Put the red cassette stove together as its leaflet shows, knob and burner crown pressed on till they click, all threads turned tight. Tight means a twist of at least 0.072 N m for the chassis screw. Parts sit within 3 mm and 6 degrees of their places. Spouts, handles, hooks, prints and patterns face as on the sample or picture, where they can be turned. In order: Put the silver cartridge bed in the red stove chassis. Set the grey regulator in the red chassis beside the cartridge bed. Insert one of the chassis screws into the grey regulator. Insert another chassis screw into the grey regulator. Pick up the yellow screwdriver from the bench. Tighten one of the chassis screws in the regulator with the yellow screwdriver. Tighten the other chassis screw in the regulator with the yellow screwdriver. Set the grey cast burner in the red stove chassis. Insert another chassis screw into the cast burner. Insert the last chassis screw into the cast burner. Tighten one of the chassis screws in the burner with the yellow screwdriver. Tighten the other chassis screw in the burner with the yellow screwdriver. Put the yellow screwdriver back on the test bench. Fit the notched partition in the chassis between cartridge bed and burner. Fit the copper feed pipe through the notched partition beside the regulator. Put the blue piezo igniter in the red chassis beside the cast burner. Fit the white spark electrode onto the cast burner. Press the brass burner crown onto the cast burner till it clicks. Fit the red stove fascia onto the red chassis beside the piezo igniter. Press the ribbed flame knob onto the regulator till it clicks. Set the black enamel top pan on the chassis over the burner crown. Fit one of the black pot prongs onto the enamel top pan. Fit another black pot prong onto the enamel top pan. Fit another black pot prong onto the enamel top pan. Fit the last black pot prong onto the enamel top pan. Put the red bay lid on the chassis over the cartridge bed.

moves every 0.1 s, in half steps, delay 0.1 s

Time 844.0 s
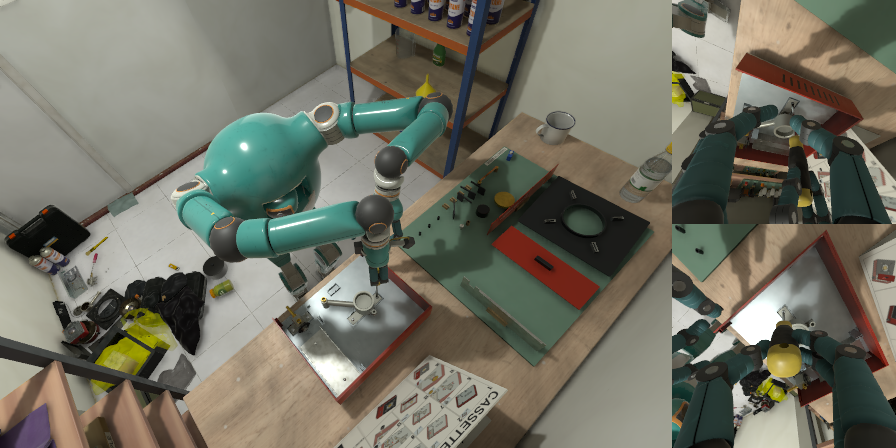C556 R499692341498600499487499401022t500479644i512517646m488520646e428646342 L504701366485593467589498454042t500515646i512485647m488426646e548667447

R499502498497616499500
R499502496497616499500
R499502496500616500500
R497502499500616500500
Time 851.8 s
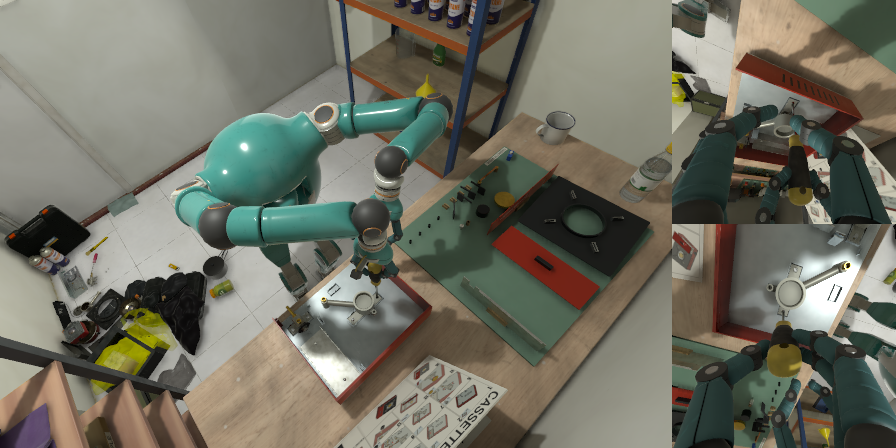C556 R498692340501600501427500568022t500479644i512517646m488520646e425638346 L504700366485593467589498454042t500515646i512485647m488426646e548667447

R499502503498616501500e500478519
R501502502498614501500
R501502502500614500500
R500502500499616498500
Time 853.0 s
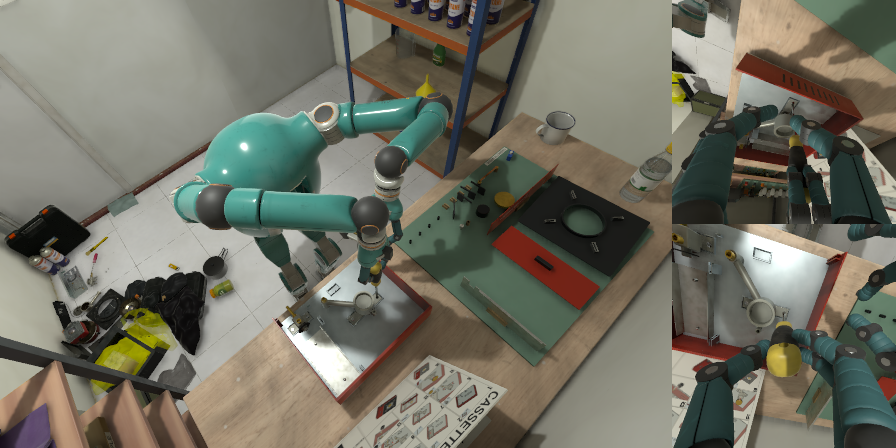C556 R498692341501600500552500586022t500479644i512517646m488520646e425632352 L504700366485593467589498454042t500515646i512485647m488426646e548667447

R500488500500474500500
R500490500502444499500e499502496
R500494500502412499500
R499498498502396499500
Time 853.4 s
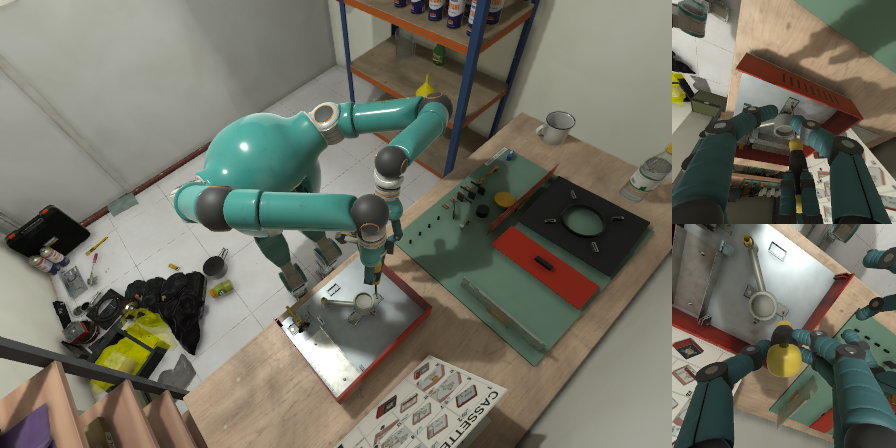C556 R498690341501600500510500599022t500479644i512517646m488520646e425633351 L504700366485593467589498454042t500515646i512485647m488426646e548667447

R499500498503392501500
R501500497501392502500
R502500499500394500500
R502500499502394499500
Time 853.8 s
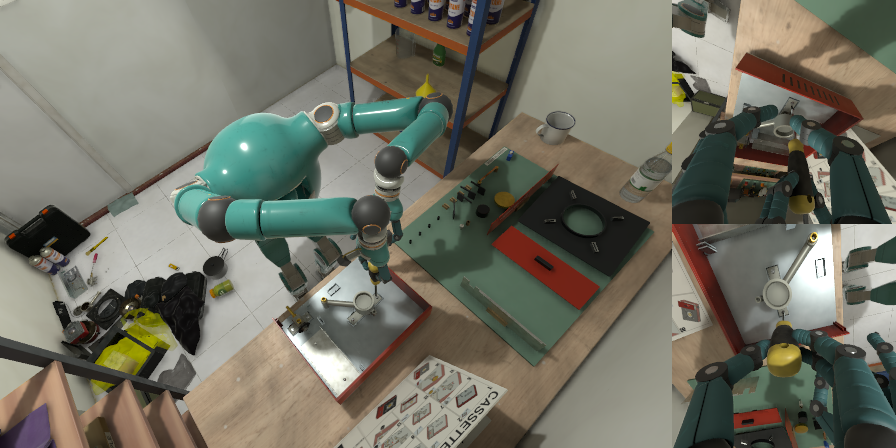C556 R498690341500600501435500576022t500479644i512517646m488520646e425637347 L504700366485593467589498454042t500515646i512485647m488426646e548667447

R500500500503392501500
R500500500503392501500e504512494
R502500499502392499500
R502500499502394499500
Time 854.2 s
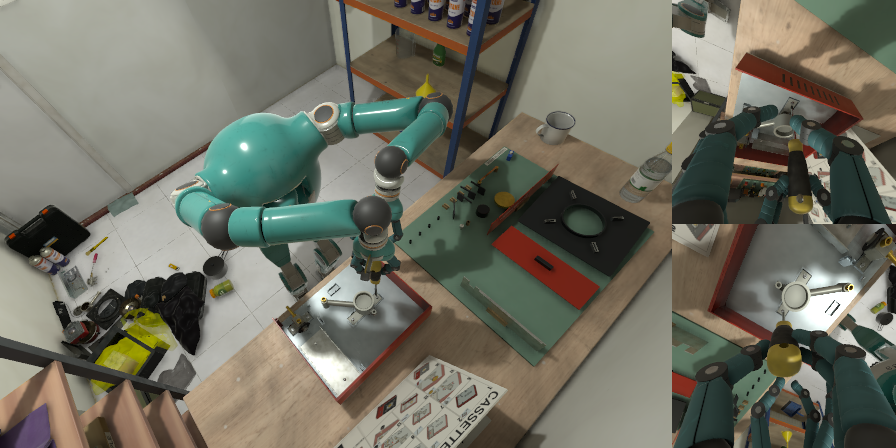C556 R498690340499600501401499515022t500479644i512517646m488520646e426640345 L504700366485593467589498454042t500515646i512485647m488426646e548667447

R502500499500392500500
R503498501500392500500
R501500502503392501500
R501500502502392499500
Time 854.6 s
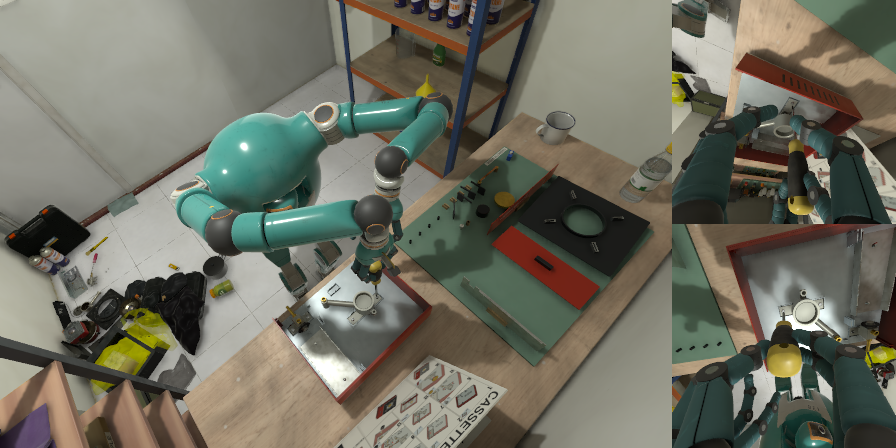C556 R499690340499600500428499431022t500479644i512517646m488520646e427644343 L504700366485593467589498454042t500515646i512485647m488426646e548667447

R501500502502394499500e501508496
R500498500500392500500
R501500502500392500500
R501500502503392501500
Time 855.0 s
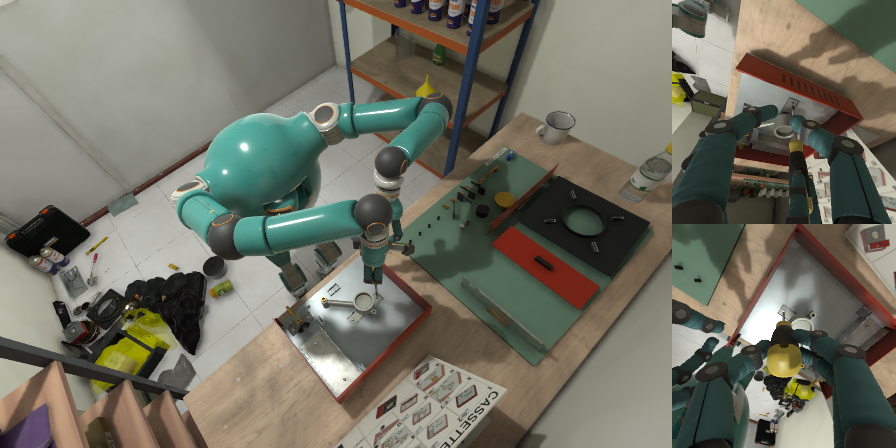C556 R499690341500600499501499400022t500479644i512517646m488520646e427646342 L504700366485593467589498454042t500515646i512485647m488426646e548667447

R500500500503394501500
R501498502502392499500
R499500503500392500500e499502496
R498500501500392500500
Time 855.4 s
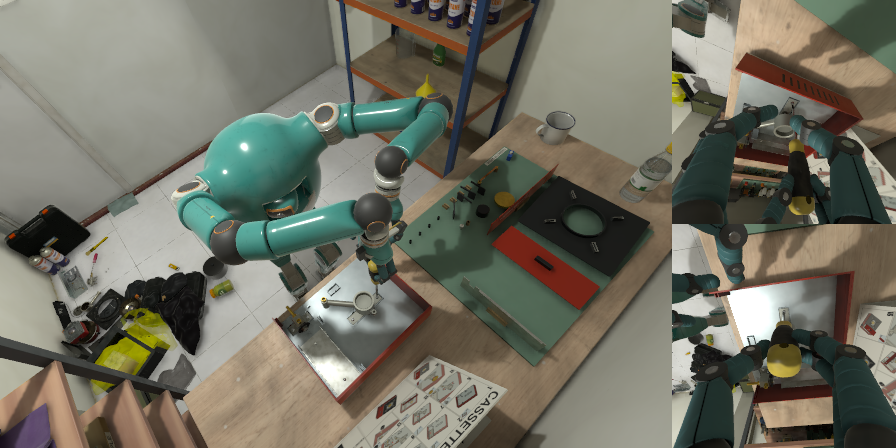C556 R499690341500600499573499432022t500479644i512517646m488520646e427648341 L504700366485593467589498454042t500515646i512485647m488426646e548667447

R498498501500400500500
R500500500501438502500
R500500500501478502500
hold
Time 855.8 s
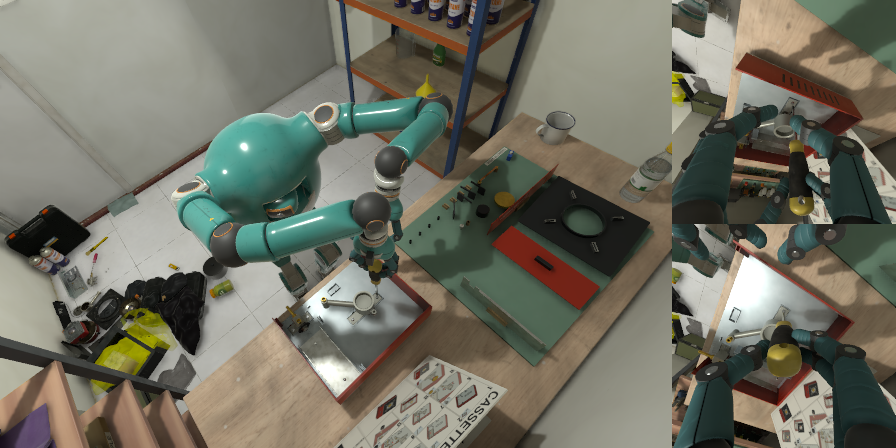C556 R499690341500600499597500474022t500479644i512517646m488520646e427650340 L504700366485593467589498454042t500515646i512485647m488426646e548667447

hold
hold
hold
R500502500501500497500
R500508500
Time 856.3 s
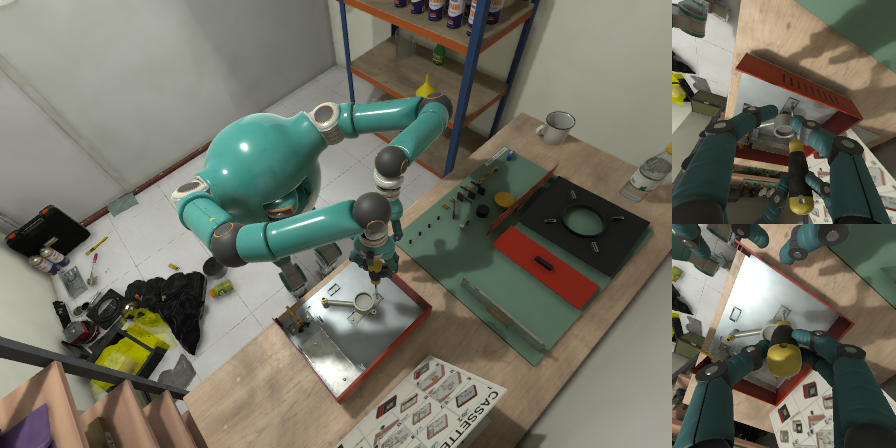C556 R499690341500600499597499474022t500479644i512517646m488520646e427650340 L504700366485593467589498454042t500515646i512485647m488426646e548667447

R500512500
R500510500500506500500
R500508500500514500500
R500506500501526502500
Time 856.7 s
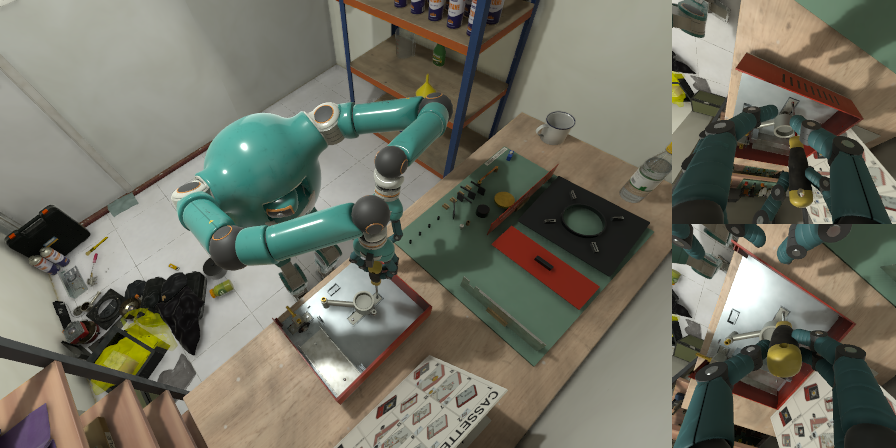C556 R499692341501600499595499469022t500479644i512517646m488520646e426651339 L504700366485593467589498454042t500515646i512485647m488426646e548667447

R500504500500540500500
R502502499498570501500
R501502497498600501500
R500502500500614500500e498486507
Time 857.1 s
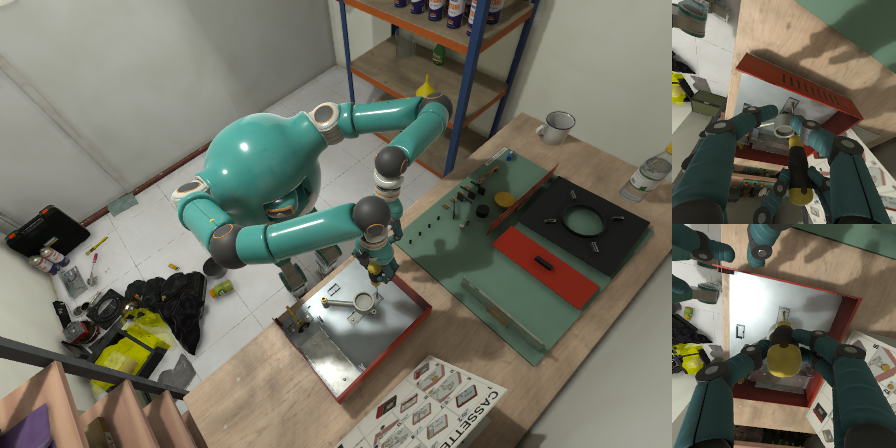C556 R499692341500600499568499427022t500479644i512517646m488520646e427650340 L504700366485593467589498454042t500515646i512485647m488426646e548667447

R500502500500616500500
R499502498498616501500
R499502498497616499500
R500502500497616499500
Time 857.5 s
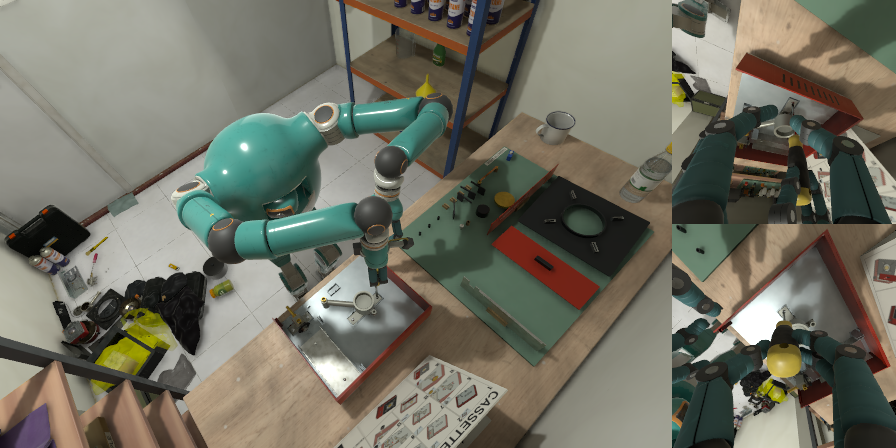C556 R499692341499600499487499401022t500479644i512517646m488520646e426647341 L504700366485593467589498454042t500515646i512485647m488426646e548667447

R500502500500616500500e499482511
R500502500500616500500
R499502498498616501500
R499502498498616501500
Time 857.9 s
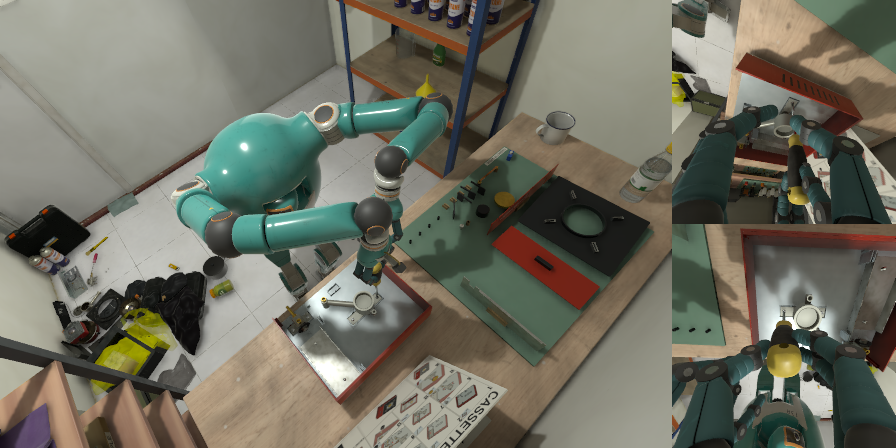C556 R499692341499600500415499447022t500479644i512517646m488520646e426643343 L504700366485593467589498454042t500515646i512485647m488426646e548667447

R500502500497616499500
R498504501497616499500
R497504499500616500500e495482510
R499502498500616500500
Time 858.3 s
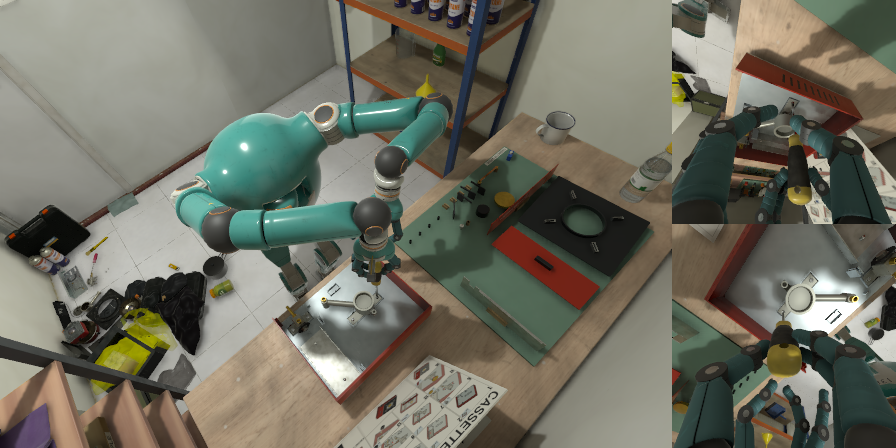C556 R498692341500600501405500531022t500479644i512517646m488520646e425640345 L504700366485593467589498454042t500515646i512485647m488426646e548667447

R500504500498616501500
R499504503498616501500
R499504503498616501500
R498504501498616501500
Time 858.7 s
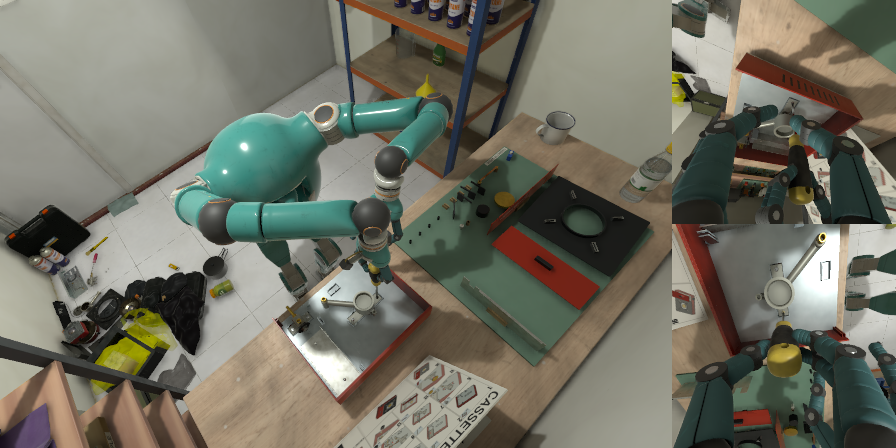C556 R498692341500600500463500593022t500479644i512517646m488520646e425636348 L504700366485593467589498454042t500515646i512485647m488426646e548667447

R500504500500616500500e500480521 L500500500
R500504500500616500500
R501504502498608501500
R501504502498566501500
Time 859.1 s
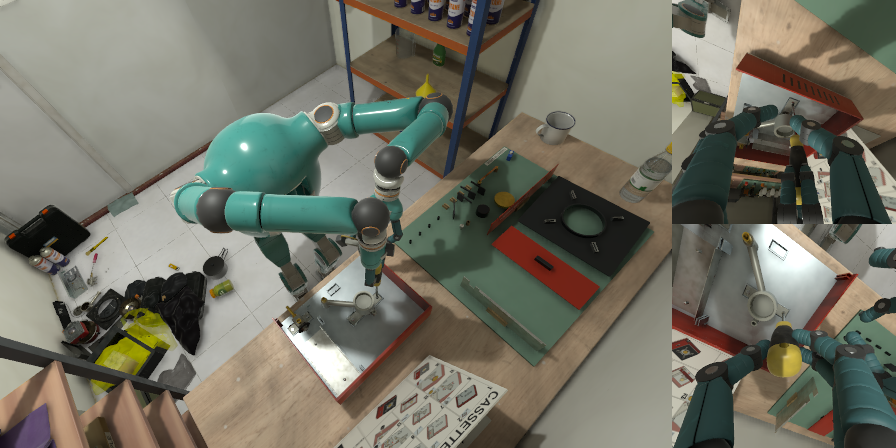C556 R498692341501600500546499589022t500479644i512517646m488520646e425632352 L504700366485593467589498454042t500515646i512485647m488426646e548667447

R500504500500522500500
hold
R499504498500500500500
hold
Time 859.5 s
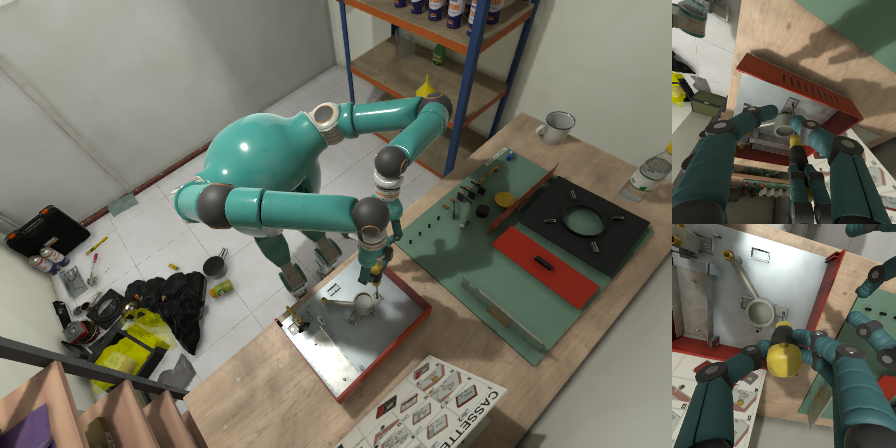C556 R498692341501600500555500583022t500479644i512517646m488520646e425632353 L504700366485593467589498454042t500515646i512485647m488426646e548667447

hold
R500500500500490500500
R500494500501482502500
R500490500501480502500
R500488500502476499500
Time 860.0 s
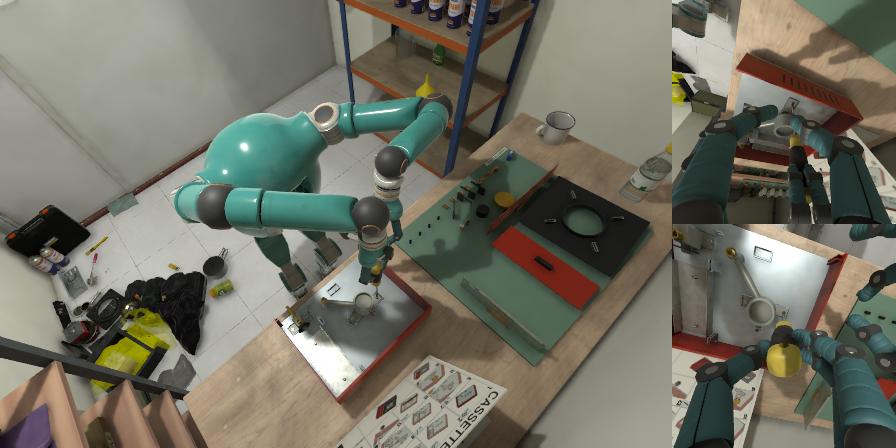C556 R498692341500600500548500588022t500479644i512517646m488520646e426632352 L504700366485593467589498454042t500515646i512485647m488426646e548667447

R499490498502444499500
R499494498502410499500
R500498500500396500500
R500500500500394500500
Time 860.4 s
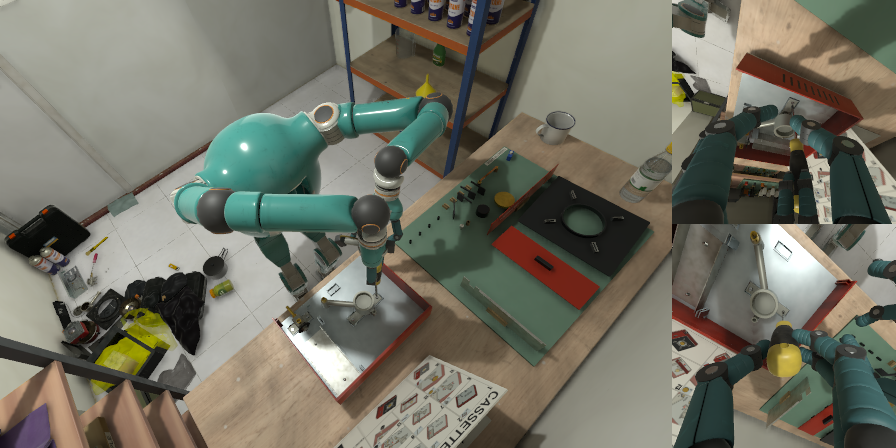C556 R498690341501600501500499600022t500479644i512517646m488520646e425635349 L504700366485593467589498454042t500515646i512485647m488426646e548667447

R500500500503394501500
R499500498503394501500e503514491
R501500497502392499500
R502498499500392500500
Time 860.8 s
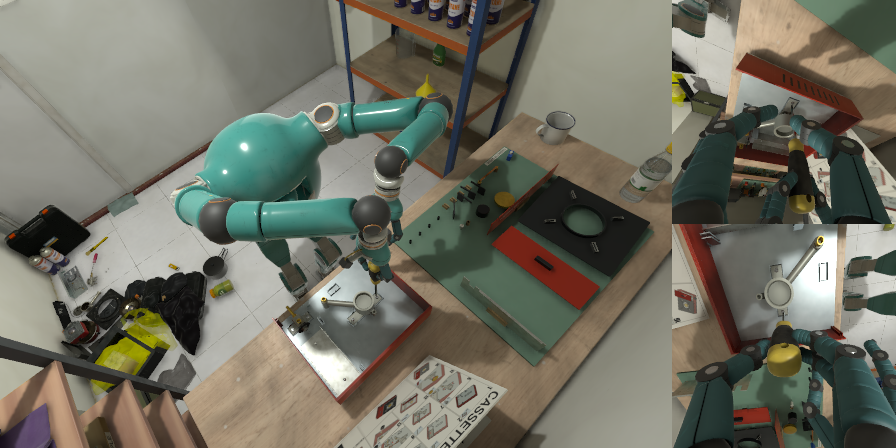C556 R498690341500600501435499576022t500479644i512517646m488520646e425637347 L504701366485593467589498454042t500515646i512485647m488426646e548667447

R502500499500392500500
R501502502503392501500
R501500502503394501500
R500500500502392499500e504510492
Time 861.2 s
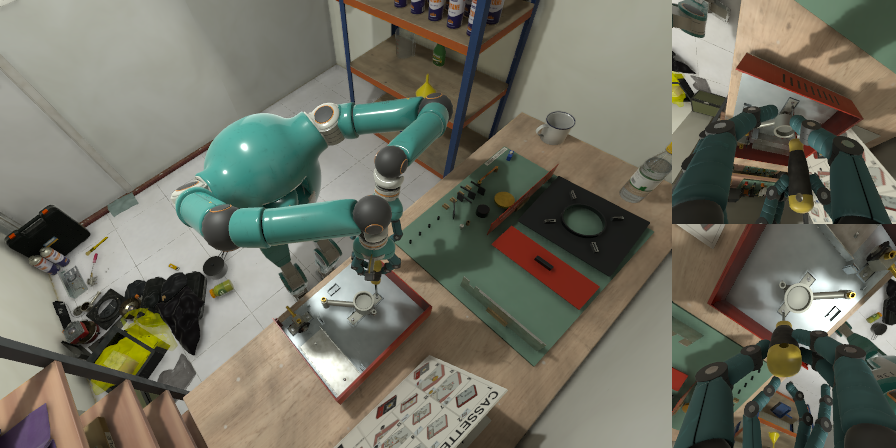C556 R498690341499600501400499495022t500479644i512517646m488520646e426642344 L504700366485593467589498454042t500515646i512485647m488426646e548667447

R502500499502392499500
R501500502500392500500
R501500502500392500500
R500498500502392499500
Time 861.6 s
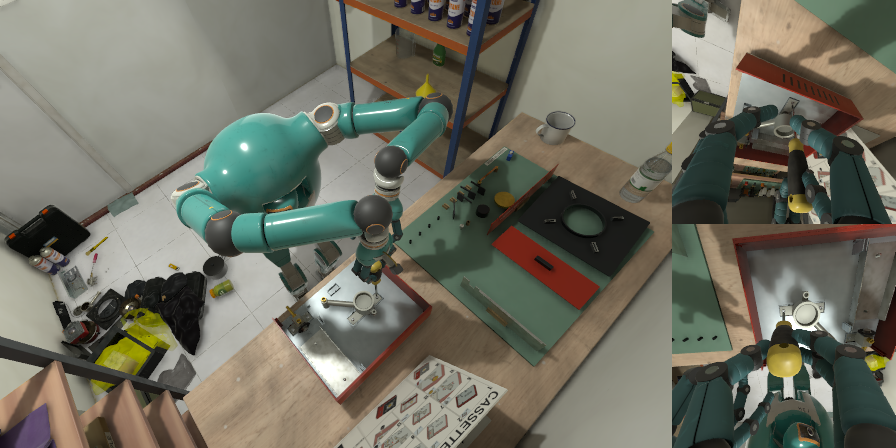C556 R499690341499600500436499423022t500479644i512517646m488520646e426645343 L504700366485593467589498454042t500515646i512485647m488426646e548667447

R500500500503394501500
R501500502501394502500e504504501
R501500502500392500500
R501498502502392499500
